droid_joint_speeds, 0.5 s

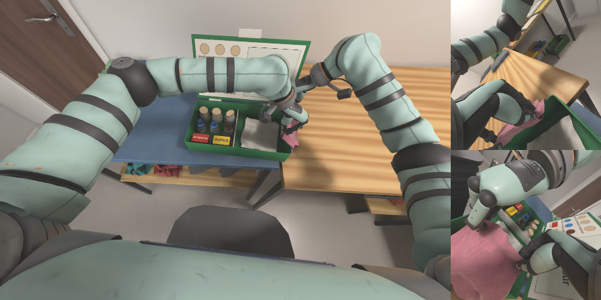R joints 56 45 -28 89 122 -104 -13, 523 -160 950, 0 0 -100, 5 100 0, 0, tips 13 31 105, 18 43 105, 3 43 106. L joints 91 21 -73 86 107 -61 4, 423 -156 949, 0 -1 -100, 5 100 -1, 0, tips 12 -31 104, 18 -40 105, 5 -42 104. Torso joints 236. Base. Head 6 54. Camera 134 6 1341, 46 6 -88, 10 -99 -1

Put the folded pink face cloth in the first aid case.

[-0.01, -0.20, -0.09, -0.05, -0.24, 0.14, -0.01, 1.00, 0.000, 0.000, 0.000, 0.000, 0.000, 0.000, 0.000, 0.000, 0.000, -0.17, 0.21, -0.03, 0.20, -0.09, 0.04, -0.07, 1.00, 0.000, 0.000, 0.000, 0.000, 0.000, 0.000, 0.000, 0.000, 0.000, 0.000, 0.000, 0.000, 0.000, 0.00, 0.00]
